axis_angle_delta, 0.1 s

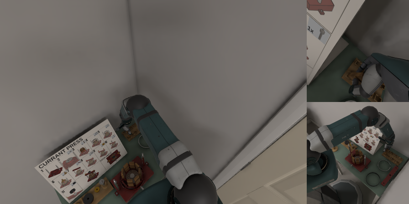R 627 91 61, -38 -18 -91, 86 29 -42, 9, tips 17 26 106, 19 55 108, 6 44 68. Base. Camera 14 143 1014, 64 -26 -72, -38 -93 0

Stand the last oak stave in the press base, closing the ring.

position: 0.0 0.0 0.2; rotation: -0.87 -0.05 -0.50 0.1; gripper: 0.7; thumb: 0.0 0.1 -0.1; index: 0.0 -0.3 -0.1; middle: 0.0 0.0 -0.1
base: 0.0 0.0 0.0
